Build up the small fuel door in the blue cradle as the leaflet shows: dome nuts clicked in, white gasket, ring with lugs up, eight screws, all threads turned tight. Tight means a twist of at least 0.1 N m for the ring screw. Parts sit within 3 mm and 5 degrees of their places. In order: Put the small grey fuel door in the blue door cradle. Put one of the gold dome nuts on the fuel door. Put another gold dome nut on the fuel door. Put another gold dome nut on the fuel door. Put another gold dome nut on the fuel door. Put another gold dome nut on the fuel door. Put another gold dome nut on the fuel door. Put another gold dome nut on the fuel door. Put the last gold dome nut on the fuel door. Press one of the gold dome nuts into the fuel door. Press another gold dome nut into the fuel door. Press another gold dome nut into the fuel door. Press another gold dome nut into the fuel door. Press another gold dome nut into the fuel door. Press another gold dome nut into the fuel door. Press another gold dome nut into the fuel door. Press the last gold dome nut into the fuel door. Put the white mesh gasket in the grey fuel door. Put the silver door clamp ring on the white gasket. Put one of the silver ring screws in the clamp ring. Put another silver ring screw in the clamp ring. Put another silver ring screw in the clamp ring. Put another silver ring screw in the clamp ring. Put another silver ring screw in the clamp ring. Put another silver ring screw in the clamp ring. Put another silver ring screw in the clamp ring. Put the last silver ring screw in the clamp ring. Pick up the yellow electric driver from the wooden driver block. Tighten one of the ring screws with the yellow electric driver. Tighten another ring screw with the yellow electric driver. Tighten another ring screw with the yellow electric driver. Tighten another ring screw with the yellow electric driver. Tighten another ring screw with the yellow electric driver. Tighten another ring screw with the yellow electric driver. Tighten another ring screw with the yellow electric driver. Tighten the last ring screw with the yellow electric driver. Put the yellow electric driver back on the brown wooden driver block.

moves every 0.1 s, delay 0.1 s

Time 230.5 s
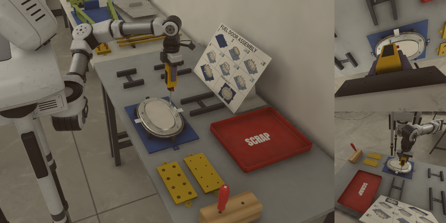C538 R502685543499600500540500408042e415644554

hold
R500504500
hold
R500504500
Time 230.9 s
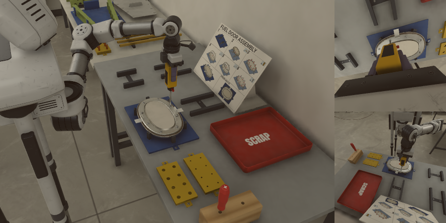C538 R502685543499600500539501408042e415644554

R500504500499501500500
hold
hold
hold
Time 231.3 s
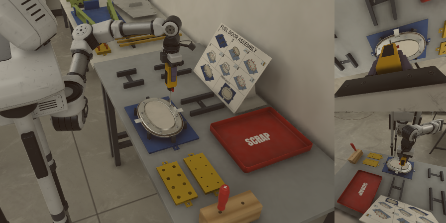C538 R502685543499600500539500408042e415644554

R500505500
hold
R500504500500501501500
hold
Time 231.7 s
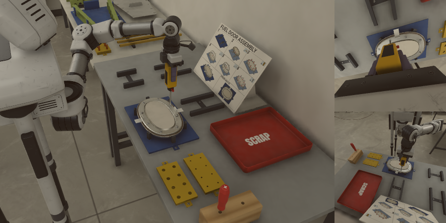C538 R502685543500600500538500408042e415644554

hold
R500504500
hold
R500504500500501500500
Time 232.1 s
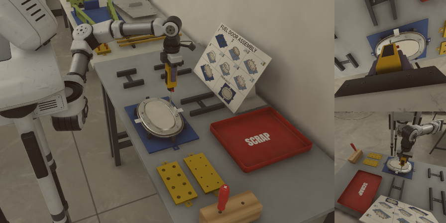C538 R502685543499600500538500407042e415644554

R500505500
hold
R500504500
hold
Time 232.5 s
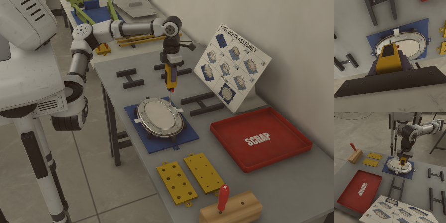C538 R502685543499600500538500407042e415644554

hold
R500499500500500500500
hold
hold
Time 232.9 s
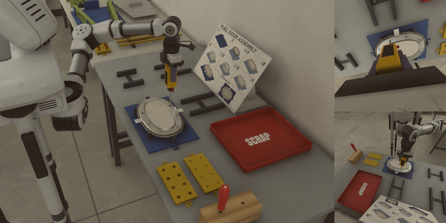C538 R502685543499600500540500408042e415644554

hold
hold
R500499500500500500500
R500499500500497500500
R500496500500497500500
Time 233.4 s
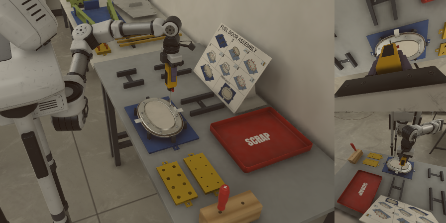C538 R502685543499600500541500409042e415644554

R500494500500498500500
R500491500
R501492498500499500500
R504495491
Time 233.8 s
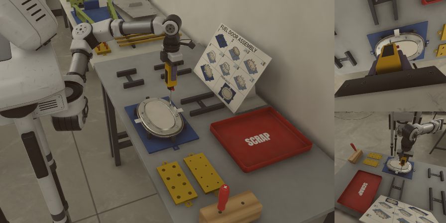C538 R502683543499600500543500410042e415642553

R508498481500500500500
R512499471500501500500
R515499464
R513499468500501500500
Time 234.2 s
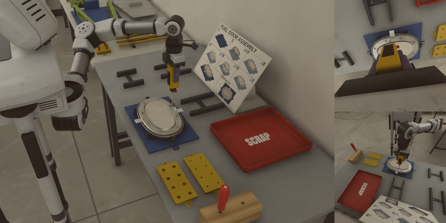C538 R506682533499600500543500410042e421640551

R510500476
R505500488499501500500
R502499496
hold
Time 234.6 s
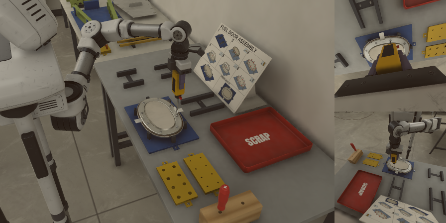C538 R510682525499600500542500409042e425639550

hold
R499499500
R499501500
R499503500
R499505500
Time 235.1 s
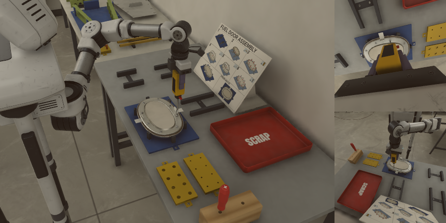C538 R510683525499600499542500409042e425639551

R500505500
R500504500
R500504500
R500504500500501500500
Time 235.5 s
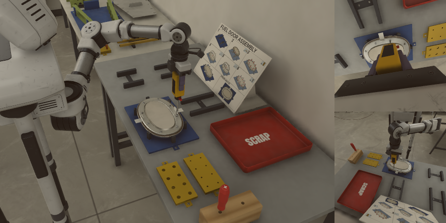C538 R509684525499600500542500409042e425640551

hold
hold
hold
hold
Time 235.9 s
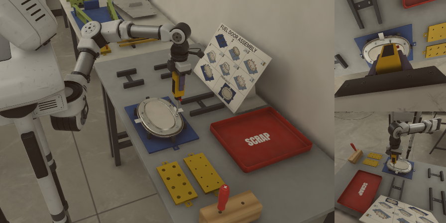C538 R509684525500600500541500409042e425640551

R500504500
R500504500500501501500
hold
hold
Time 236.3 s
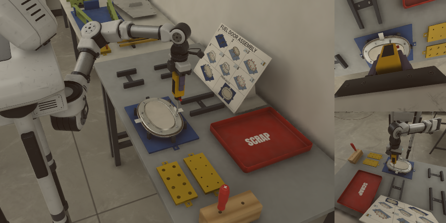C538 R510684525499600500541500409042e425640551

R499504501
hold
hold
R500504500500501501500
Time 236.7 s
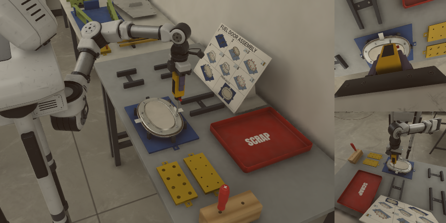C538 R509684525499600500541500409042e425640551

hold
hold
R499505500
hold
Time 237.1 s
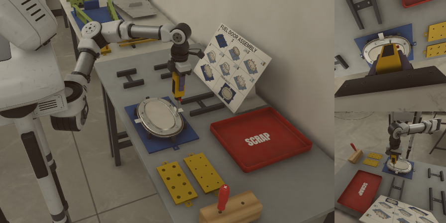C538 R510685525499600500540500408042e425640551

R500504501500501500500
R500504501
hold
hold
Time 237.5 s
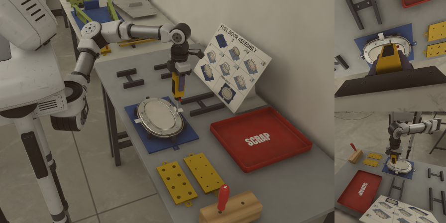C538 R509685525500600500539500408042e425640551

R500504500
hold
R500504500500501501500
hold
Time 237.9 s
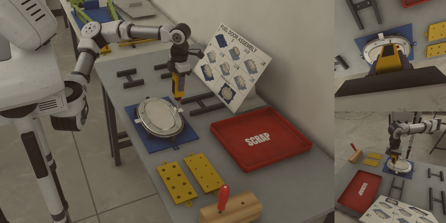C538 R509685525500600500539500408042e425640551

hold
hold
R500504501
hold
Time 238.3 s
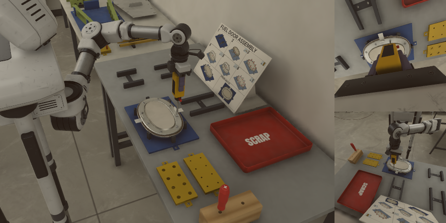C538 R509685525499600500538500408042e425640551

R499504501500501500500
R499504500
hold
hold
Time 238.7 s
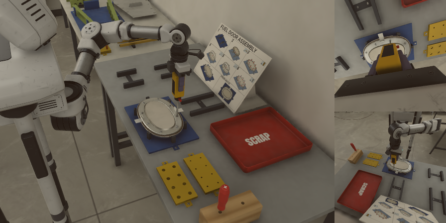C538 R509685525500600500538500407042e425641551

hold
R500504501
hold
R500504500500501501500
